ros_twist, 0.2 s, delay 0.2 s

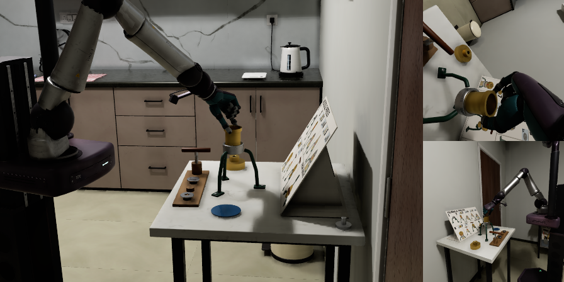R 411 426 205, 51 5 -86, -9 100 0, 34, tips 16 13 124, 15 80 126, 6 44 67, -10 42 59, -21 40 54. Base. Camera 1043 -1085 630, -41 87 -28, 91 42 -3

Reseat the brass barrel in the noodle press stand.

twist: {linear: {x: -0.056, y: -0.060, z: 0.176}, angular: {x: -0.01, y: 0.00, z: 0.03}}
gripper: {position: 0.019}
thumb: {thumb_x: 0.002, thumb_y: 0.008, thumb_z: -0.002}
index: {index_x: 0.000, index_y: -0.006, index_z: -0.003}
middle: {middle_x: 0.000, middle_y: 0.000, middle_z: -0.006}
ring: {ring_x: 0.004, ring_y: 0.006, ring_z: -0.004}
little: {little_x: -0.001, little_y: 0.002, little_z: -0.005}
cmd_vel: {linear: {x: 0.000, y: 0.000}, angular: {z: 0.00}}
